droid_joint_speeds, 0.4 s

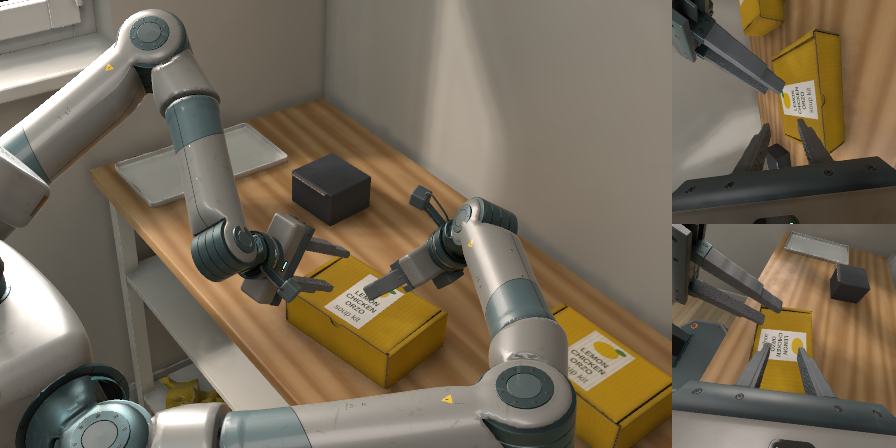R joints 103 44 -99 97 -53 59 -48, 626 -108 137, -1 64 -77, 100 3 0, 50. L joints 117 4 -111 128 -125 92 39, 579 -33 145, 82 3 -57, -57 -2 -82, 50. Torso joints 538. Base. Camera -185 -825 1034, 56 58 -59, 73 -68 3

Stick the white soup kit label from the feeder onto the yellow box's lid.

[0.12, 0.25, 0.03, 0.10, 0.09, 0.21, -0.07, 0.40, 0.17, 0.20, 0.12, 0.29, 0.17, 0.06, 0.03, 0.40, 0.000, -0.001, 0.000, -0.001]
